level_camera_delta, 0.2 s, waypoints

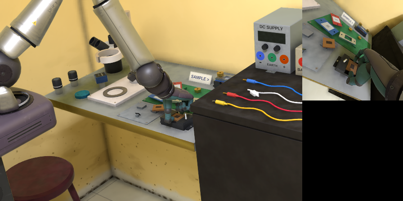R -7 726 1429, 0 100 4, 67 -3 74, 22, tips 16 21 107, 17 71 108, 6 45 65, -10 42 58, -21 41 53. Camera 742, -5 41 91, 99 13 0

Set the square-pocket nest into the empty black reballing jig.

R500500499499500500499t500499500i500501500m500500500r500500501l500500500
